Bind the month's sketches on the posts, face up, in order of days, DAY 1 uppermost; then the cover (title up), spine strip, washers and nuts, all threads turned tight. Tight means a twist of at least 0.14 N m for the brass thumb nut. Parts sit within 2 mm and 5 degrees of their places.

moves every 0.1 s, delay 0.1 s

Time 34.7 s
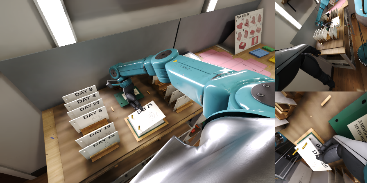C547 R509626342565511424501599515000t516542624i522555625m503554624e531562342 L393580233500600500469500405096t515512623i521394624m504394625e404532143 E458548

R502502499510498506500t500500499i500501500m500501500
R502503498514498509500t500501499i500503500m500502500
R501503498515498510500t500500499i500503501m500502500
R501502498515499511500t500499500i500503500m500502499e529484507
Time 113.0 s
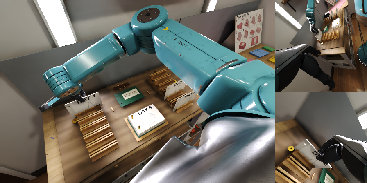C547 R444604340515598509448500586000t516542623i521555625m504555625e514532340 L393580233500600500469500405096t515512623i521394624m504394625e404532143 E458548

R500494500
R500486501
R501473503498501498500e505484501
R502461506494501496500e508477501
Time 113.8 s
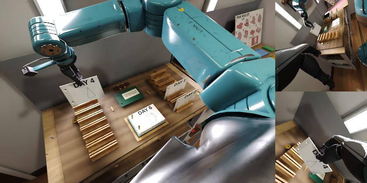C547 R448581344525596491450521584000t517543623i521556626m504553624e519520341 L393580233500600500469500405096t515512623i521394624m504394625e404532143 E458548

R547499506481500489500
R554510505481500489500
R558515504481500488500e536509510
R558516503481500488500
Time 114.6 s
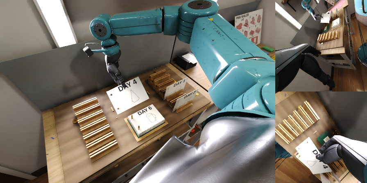C547 R493590346553563443467577554000t517543623i521556626m504553624e546529349 L393581233500600500469500405096t515512623i521394624m504394625e404532143 E458548

R530541496477501489500
R527541495477501489500
R523539496478500489500
R518535497481500490500
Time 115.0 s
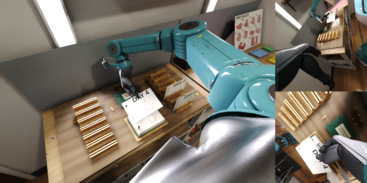C547 R505606343560530426482595523000t517543623i521556626m504553624e545542349 L393581233500600500469500405096t515512623i521394624m504394625e404532143 E458548

R510525498486500492500
R504515499492500494500
R501506500497500497500
hold
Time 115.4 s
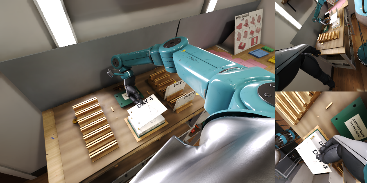C547 R510614343562509422493600505000t517543623i521556626m504553624e536553346 L393581233500600500469500405096t515512623i521394624m504394625e404532143 E458548

R500500500500499500500
hold
hold
R500502500502500501500e502496503
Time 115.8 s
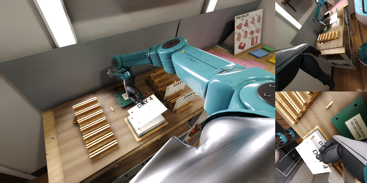C547 R510614343563508423493600505000t517543623i521556626m504553624e536554346 L393581233500600500469500405096t515512623i521394624m504394625e404532143 E458548

R500503500503500502500
R500504499504501502500
R500506499504501502500
R500507500503500502500
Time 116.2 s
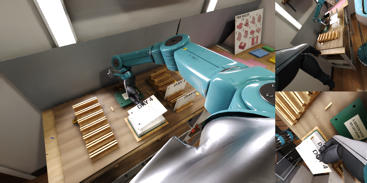C547 R510616342562514423490599510000t517543623i521556626m504553624e537552346 L393580233500600500469500405096t515512623i521394624m504394625e404532143 E458548

R500507500
R500506500501500501500
R500506500
R500507500501500500500
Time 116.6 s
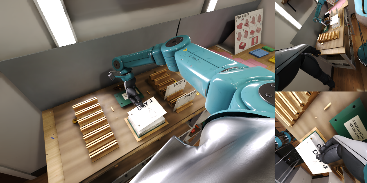C547 R510619342562517423488599512000t517543623i521556626m504553624e538553346 L393580233500600500469500405096t515512623i521394624m504394625e404532143 E458548

R500507500502499501500
R500507500503499501500
R500506499502500501500
R500504499
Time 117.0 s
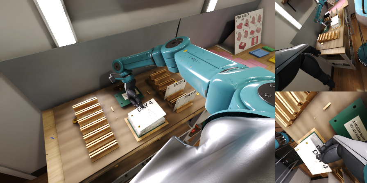C547 R510622342562519424487598515000t517543623i521556626m504553624e538554346 L393580233500600500469500405096t515512623i521394624m504394625e404532143 E458548

hold
hold
hold
R500500500504499500500t499501500i500495499m500496498
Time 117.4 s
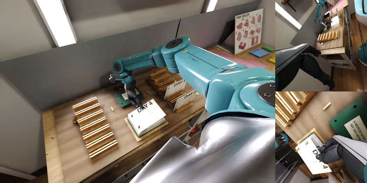C547 R510622342562520424487598515000t517543623i521556626m504553624e539554346 L393580233500600500469500405096t515512623i521394624m504394625e404532143 E458548

R501500500508499501500t499500500i500499500m500499500
R501500499512499502500t500499500i500501500m500501500
R501500498516499502500t500500499i500503500m500502500
R502501498518499504500t500499499i500503500m500502499
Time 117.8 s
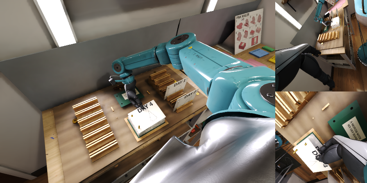C547 R510623342563531429485595528001t516540624i521557626m504555625e542551347 L393580233500600500469500405096t515512623i521394624m504394625e404532143 E458548

R502501498517499507500t500498500i500504500m500502499e521484504
R501501498515499510500t500494501i500504500m500505500
R502501498514499511500t499492501m500505501
R503501501513500512500t499494501i500501500m500504501
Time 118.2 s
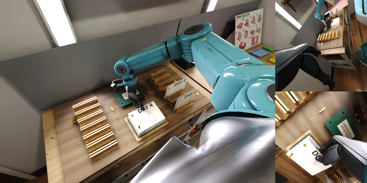C547 R510624341559555440474583550009t516537624i521561626m504560624e551544349 L393580233500600500469500405096t515512623i521394624m504394625e404532143 E458548

R503501504511500511500
R504501513508500507500
R506500521505500503500i501500500m500499500
R507498525503500502500
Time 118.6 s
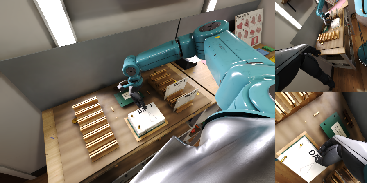C547 R512625346550570450464570561015t515532625i521561626m504562625e561542348 L393580233500600500469500405096t515512623i521394624m504394625e404532143 E458548

R506493524502500501500
R503481516502498499500
R503470508502496496500
R515467500503494495500e512484498
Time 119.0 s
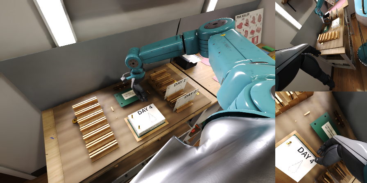C547 R514619354551572453462568563014t515532625i522561626m504561625e564540348 L393580233500600500469500405096t515512623i521394624m504394625e404532142 E458548

R531470494504494494500e526484494
R546473492505494496500
R554475493506495498500
R555479495508496501500
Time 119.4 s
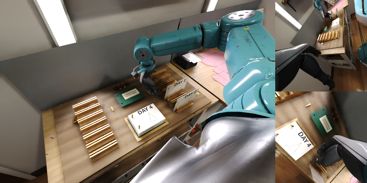C547 R529606352559572463461566564014t515532625i522561626m504561625e576534344 L394580233500600500469500405096t515512623i521394624m504394625e404532142 E458548

R552484497510497505500
R547492500513500510500
R543499503515502515500
R541503505517503519500
